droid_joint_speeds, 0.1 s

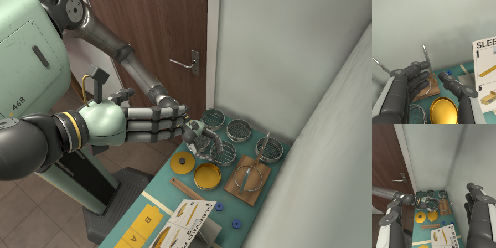R joints 73 49 -42 134 -62 -2 -171, 471 1 648, 35 82 -45, 93 -33 12, 126, tips 0 -75 145, 23 74 147, 0 74 147, -23 74 147. L joints -4 35 -30 112 2 -25 106, 578 138 265, 85 -36 -38, -46 -86 -22, 17, tips 0 18 145, 23 -17 146, 0 -17 146, -23 -17 146. Torso joints 925. Base. Camera 657 -240 988, -25 53 -81, 94 35 -6

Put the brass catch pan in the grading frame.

[0.00, 0.00, 0.00, 0.00, 0.00, 0.00, 0.00, 0.00, 0.000, 0.000, 0.000, 0.000, 0.000, 0.000, 0.000, 0.000, 0.000, 0.000, 0.000, 0.000, -0.30, -0.54, 0.22, 0.02, 0.53, -0.30, -0.29, 0.87, 0.000, 0.000, 0.000, 0.000, 0.000, 0.000, 0.000, 0.000, 0.000, 0.000, 0.000, 0.000, -0.001, 0.000, 0.000, 0.00]
